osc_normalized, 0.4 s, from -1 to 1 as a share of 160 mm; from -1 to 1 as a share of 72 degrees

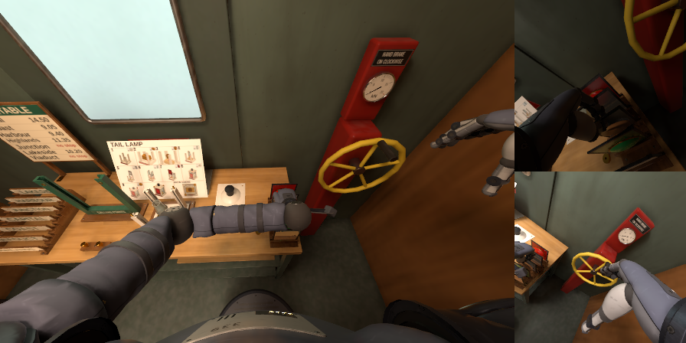R 330 -400 532, 0 0 -100, 100 0 0, 96, tips 15 -12 123, 21 106 124, 4 106 125, -13 107 122, -28 104 102. L 441 -131 179, 9 0 -100, -100 1 -9, 0, tips 16 -40 123, 23 -55 124, 7 -54 125, -10 -41 57, -22 -41 51. Base. Camera 128 -4 769, 65 -3 -76, -5 -100 0

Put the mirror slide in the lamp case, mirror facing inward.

[0.000, 0.000, 0.000, 0.000, 0.000, 0.000, -1.00, 0.000, 0.000, 0.000, 0.000, 0.000, 0.000, 0.000, 0.000, 0.000, 0.000, 0.000, 0.000, 0.000, 0.000, 0.000, -0.004, 0.004, 0.045, 0.000, 0.000, 0.000, 1.00, 0.000, 0.000, 0.000, 0.000, 0.000, 0.000, 0.000, 0.000, 0.000, -0.006, -0.009, -0.008, 0.000, 0.000, 0.000, 0.000, 0.000, 0.000]
